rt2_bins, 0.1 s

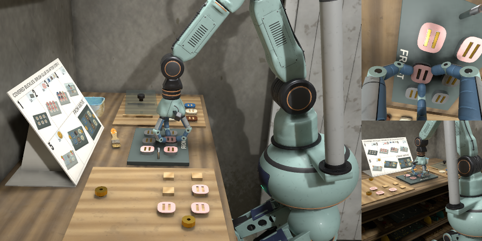R 362 21 29, 0 0 -100, 97 -26 0, 40, tips 0 -27 133, 25 15 133, -25 14 133. Base. Camera 361 1170 539, -3 -93 -36, -100 2 3

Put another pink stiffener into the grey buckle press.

0 127 128 128 128 129 126 210 128 128 128 128 128 128 128 128 128 128 128 128
